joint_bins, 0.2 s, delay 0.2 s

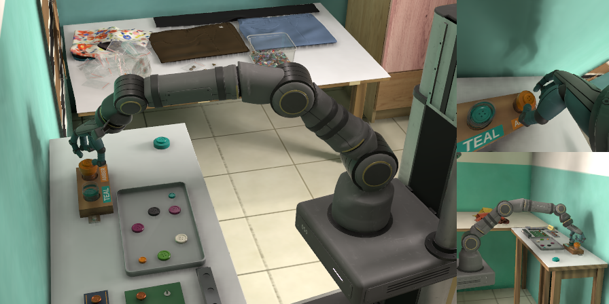R joints 12 37 -7 59 -18 51 52, 629 -206 59, 14 8 -99, 52 -85 1, 20, tips 14 17 90, 14 61 91, 5 37 56. Torso joints 331. Base. Camera 758 931 847, -30 -76 -57, -93 37 0

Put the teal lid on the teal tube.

125 106 118 167 122 108 147 67 128 128 128 128 128 128 128 128 129 128 128 128 128
